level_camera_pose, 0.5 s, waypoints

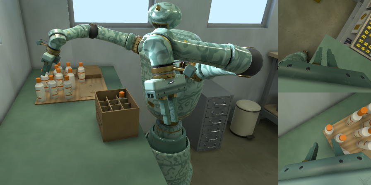R -497 412 1094, -43 90 2, 3 -1 100, 45. L 102 323 512, 20 94 -29, -84 1 -54, 16. Base. Camera 617, 2 43 90, 100 -4 0
R376603523457590502503499600045 L526581378520594471416501446016 B500500500

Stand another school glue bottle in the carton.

R361606530454589504510500599045
